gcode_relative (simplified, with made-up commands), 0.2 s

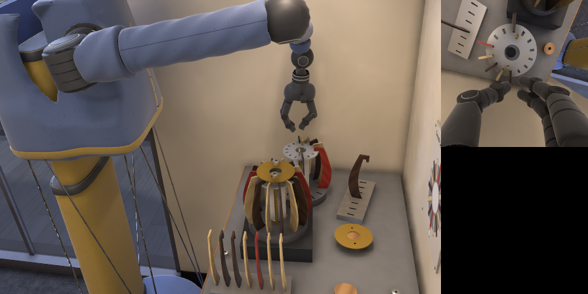R 658 199 266, -8 2 -100, -99 -13 8, 12, tips 0 -18 176, 15 16 178, -15 16 178. Base. Camera 689 -1303 1071, -19 84 -51, 98 16 -10

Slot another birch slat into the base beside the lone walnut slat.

G91 G1 X-2.3 Y0.2 Z1.4 A0.0 B0.0 C0.0 S11.9
M100 (base) -35.7 2.7 0.0
